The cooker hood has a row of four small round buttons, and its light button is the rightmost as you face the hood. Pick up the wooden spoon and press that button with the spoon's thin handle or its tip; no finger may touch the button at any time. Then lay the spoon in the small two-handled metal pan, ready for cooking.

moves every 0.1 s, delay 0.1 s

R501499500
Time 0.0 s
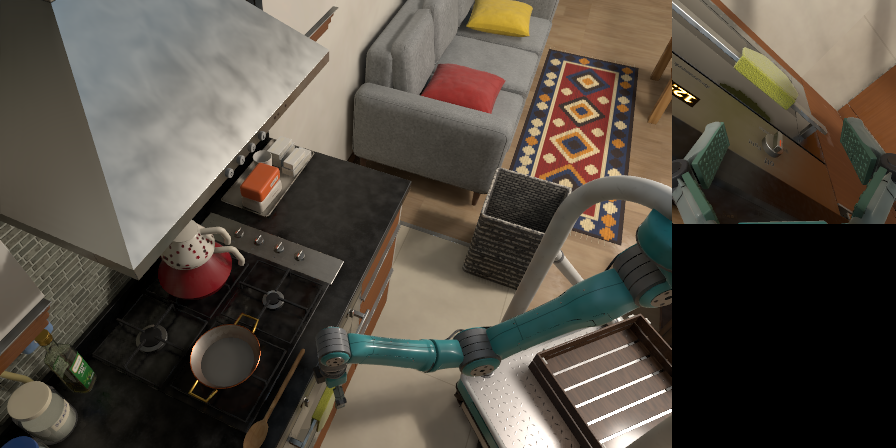C549 R500822390500600500535500406096

R500494500499503503500
R499486500497507509500
R499477501495512511500
R498470502493517510500
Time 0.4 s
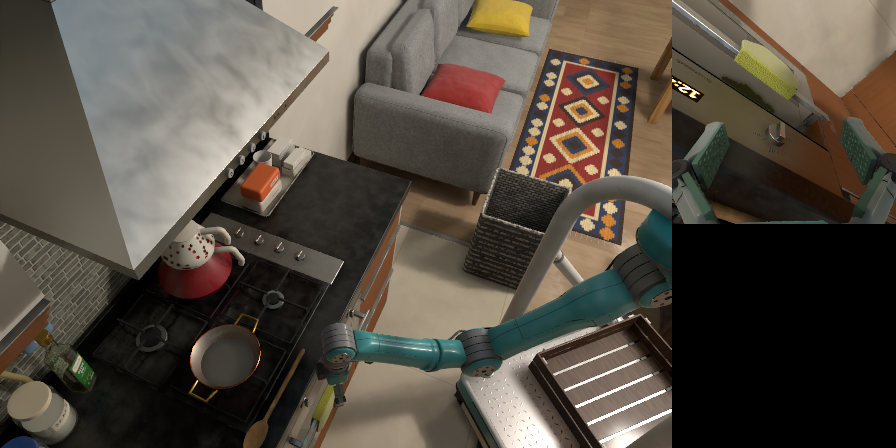C549 R499818390492600497527500404096

R496465502492520509500
R496466502492521507500
R496469503493522506500
R496472503493522505500
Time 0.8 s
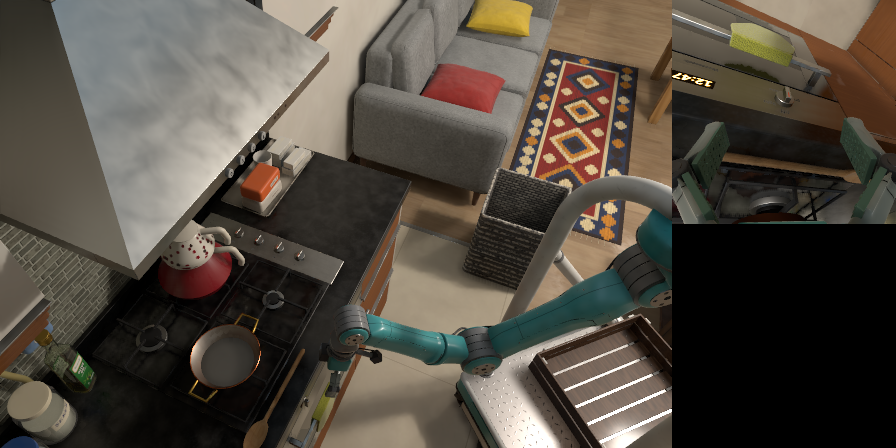C549 R497803391477597491497490401096

R495477503492522503500
R493483505491522500500
R492488506491522499500
R492490505491522498500
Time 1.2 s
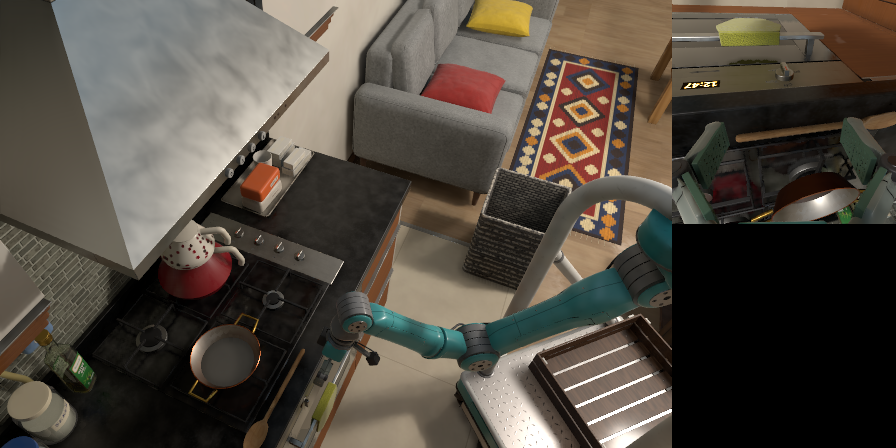C549 R494795393471595488464478409096

R492491505490522497500
R492491506490522497500
R493492506490521497500
R492491505490521497500
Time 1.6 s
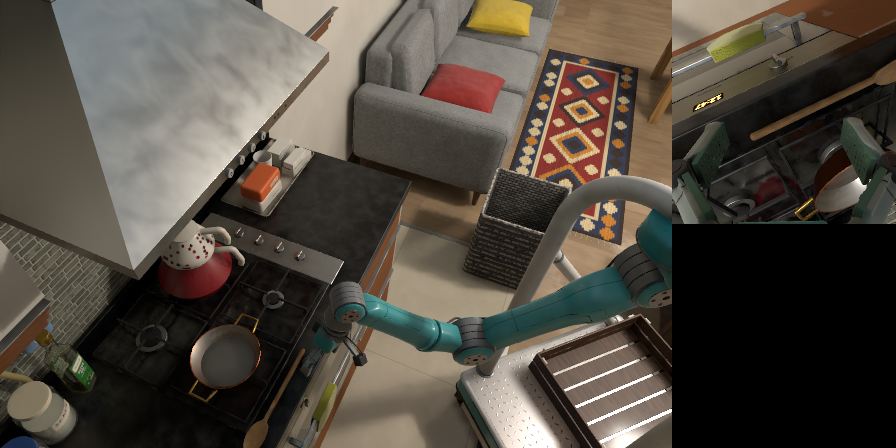C549 R490791395470594484435468431096

R492490505490522497500
R492491506491522496500
R492491506490522496500
R492491505490522496500
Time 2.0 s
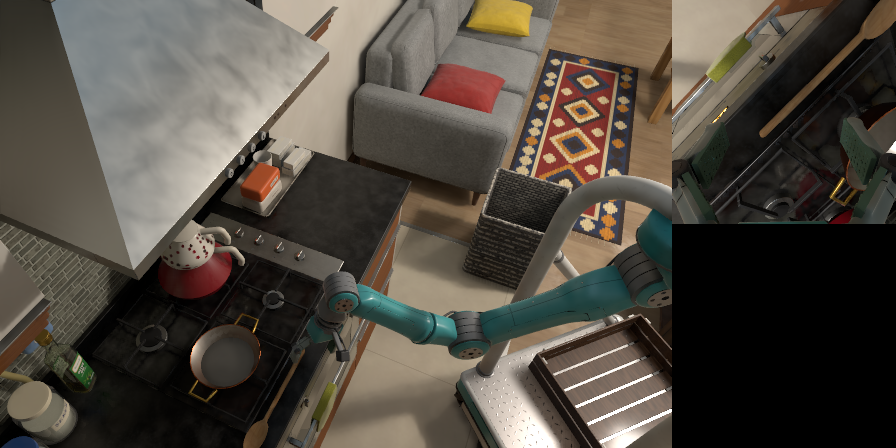C549 R486788398470593481414465462096

R493491505490521496500
R493491505490521496500
R493492505492519496500
R495494504494514497500
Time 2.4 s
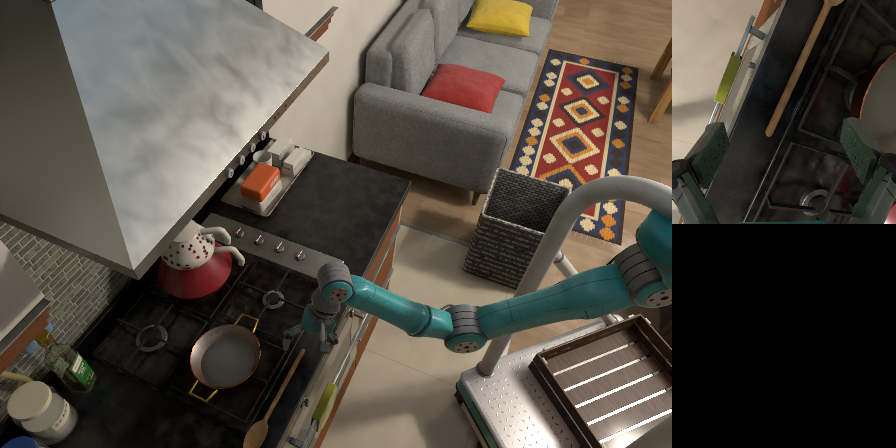C549 R482785400469592477405468498096

R498495502496508499500
R500497501498503500500
hold
hold
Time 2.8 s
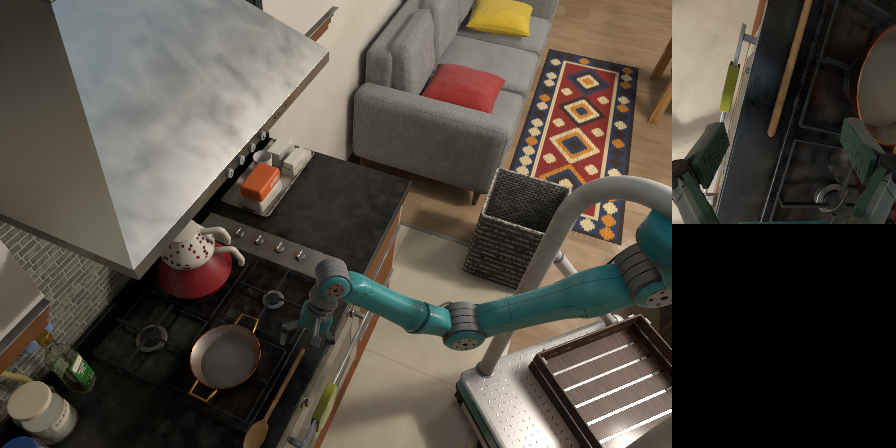C549 R481784401468592475405470510096

hold
hold
hold
R502497500
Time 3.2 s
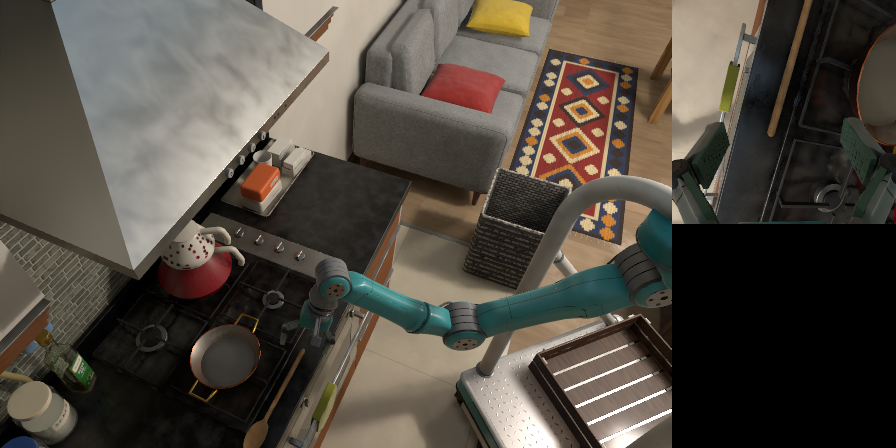C549 R481784401468592475405470509096

hold
hold
R501499500500501500460
R499504499499503498460
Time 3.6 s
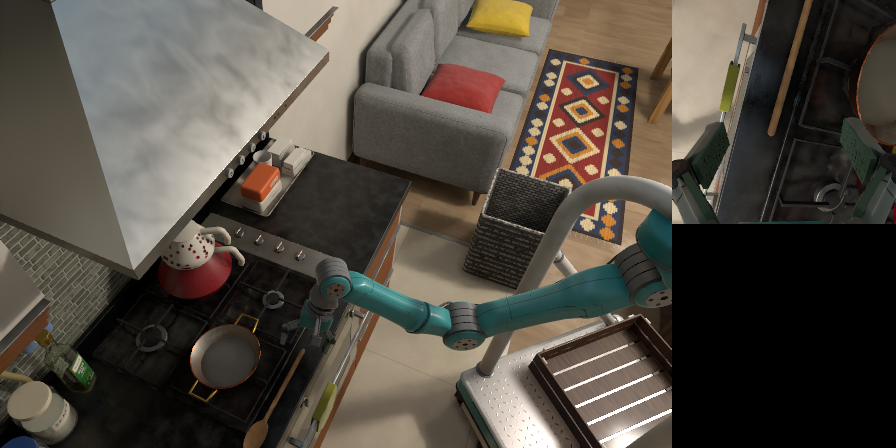C549 R481783401468592475405470510096

R497510498498506496460
R494517498498510494500
R491522497497513493500
R491524496496514493460
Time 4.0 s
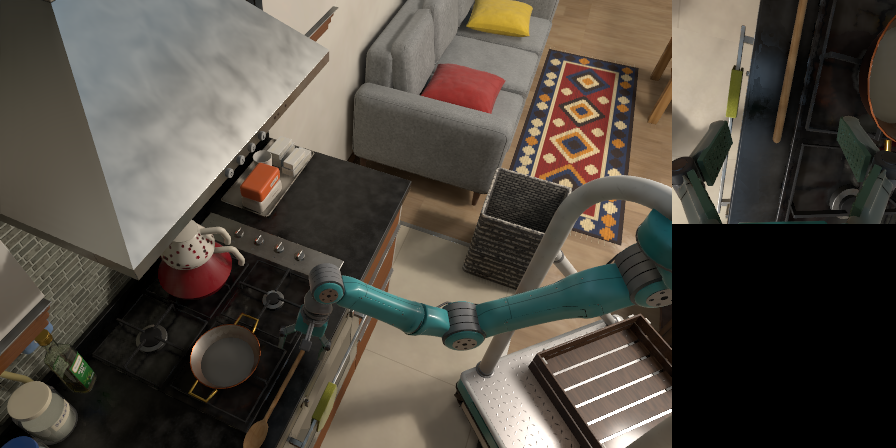C549 R479790400472593476405477522085

R491523497497514493460
R493518498498511494478
R496512498498508496500
R499506499
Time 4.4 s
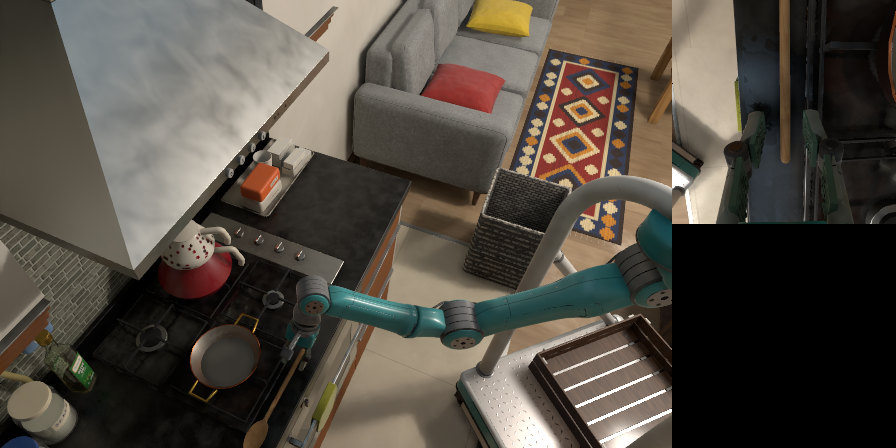C549 R475799399478595476409489540034

hold
hold
R499503499500500500489
R498509498
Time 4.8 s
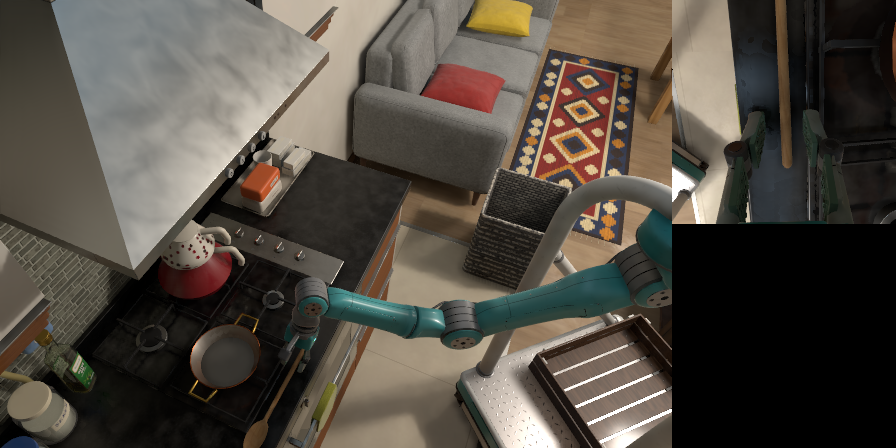C549 R474801398478595476410490542032

R497514496
R496517496
R497514497
R499509498
